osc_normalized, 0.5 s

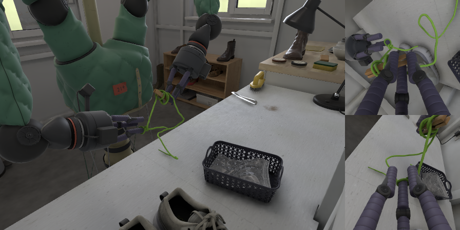R 490 -213 167, 3 96 -29, 35 26 90, 18. L 497 -97 202, 0 -71 -71, 0 71 -71, 14. Camera 877 -496 440, -60 65 -47, 74 67 -2

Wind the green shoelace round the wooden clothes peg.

[0.002, -0.004, 0.005, 0.000, 0.000, 0.000, 0.64, 0.000, 0.000, 0.000, 0.000, 0.000, 0.000, 1.00]
